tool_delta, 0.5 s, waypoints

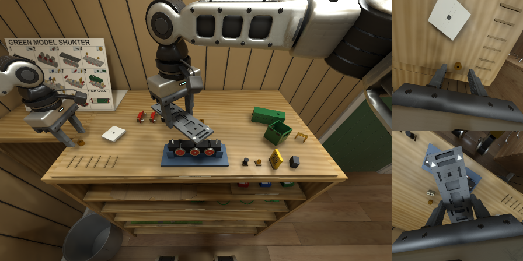R -45 252 303, 0 100 0, -72 0 -69, 58. L -388 344 317, 0 100 0, 1 0 -100, 50. Base. Head 0 45. Camera 391, 0 71 71, 100 0 0

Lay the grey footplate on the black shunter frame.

R549494517500500411491 L500500500500500501500 B500500500
